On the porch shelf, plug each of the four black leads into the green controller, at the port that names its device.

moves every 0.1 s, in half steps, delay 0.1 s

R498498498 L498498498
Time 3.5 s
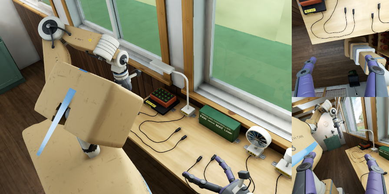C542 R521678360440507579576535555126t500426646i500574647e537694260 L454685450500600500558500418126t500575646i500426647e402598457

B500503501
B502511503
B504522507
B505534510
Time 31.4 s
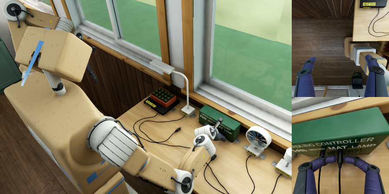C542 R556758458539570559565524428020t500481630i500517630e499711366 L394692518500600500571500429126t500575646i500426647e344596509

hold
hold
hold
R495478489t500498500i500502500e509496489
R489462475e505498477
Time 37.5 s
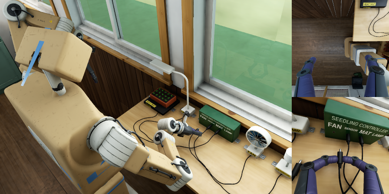C542 R530756464563569535566476429008t500487629i500511630e498709380 L394692519500600500571500429126t500575646i500426647e345596509

R522510532t500512493i500482488
R518504518t500513492i500480486
R511502507t500514491i500478484
R504500501i500478485
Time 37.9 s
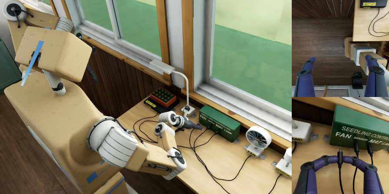C542 R534757471564569534565475428008t500487629i500511630e495710385 L394692518500600500571500429126t500575646i500426647e344596509

Rt500510494i500483490
R500496498t500506496i500489493
hold
hold
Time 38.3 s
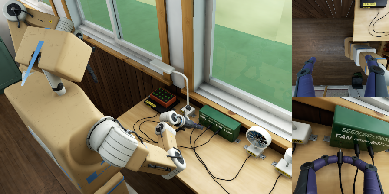C542 R534758471564569535565476428008t500486629i500511630e495710385 L394692518500600500571500429126t500575646i500426647e344596509

R506496503t500507496
R513494510498500502500
R516494512
R511498507
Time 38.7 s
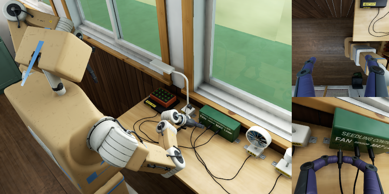C542 R536757473563570534566476429008t500486629i500511630e494709387 L394692519500600500571500429126t500575646i500426647e344596509

R509498505
R507496505500500500500
R506496503
R506496501
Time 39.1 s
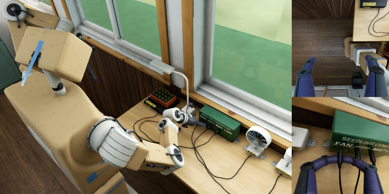C542 R538757475563570533566475429008t500487629i500511630e493709389 L394692518500600500571500429126t500575646i500426647e344596509

Ri500488493
hold
Rt500509495i500485491
Rt500511494i500483489
Rt500513492i500480486
R504496501t500514491i500478484
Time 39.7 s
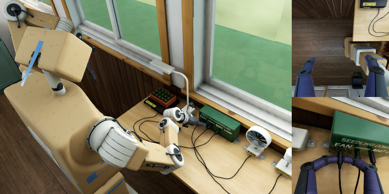C542 R538757475563570534566475429008t500487629i500512630e493709389 L394692518500600500571500429126t500575646i500426647e345596509

R506496503t500515490i500477483
R507494505
R509494505t500515491
R509494507
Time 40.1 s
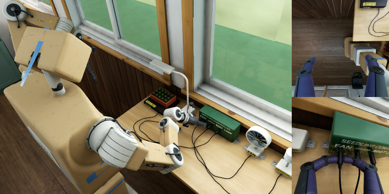C542 R539757475563570533566475429008t500487629i500512630e493708390 L394692518500600500571500429126t500575646i500426647e345596509

R511494509
R513494508
R513494508
R509494507
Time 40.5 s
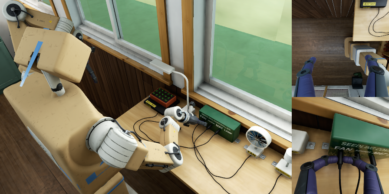C542 R540757476563570533566475429008t500487629i500512630e493708391 L394692518500600500571500429126t500575646i500426647e345596509

hold
hold
R500496500
R496496497
R495498495
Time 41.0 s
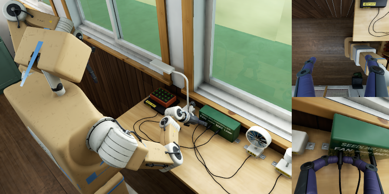C542 R540757476563570534566475429008t500487629i500512630e493708391 L394692518500600500571500429126t500575646i500426647e345596509

hold
hold
Rt500511493i500481488
Rt500504498i500493497
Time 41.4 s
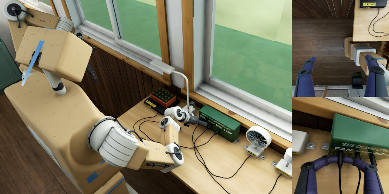C542 R540757476563570534566476429008t500487630i500512630e493708390 L394692519500600500571500429126t500575646i500426647e344596509

Rt500499500i500501500
R498498496t500497500i500503500
Rt500495500i500505500
Rt500494500i500506499
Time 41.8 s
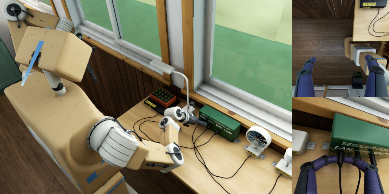C542 R539757476563570534566475429013t500485630i500514631e493708390 L394692518500600500571500429126t500575646i500426647e344596509

Rt500497500
Ri500502500
hold
hold
hold
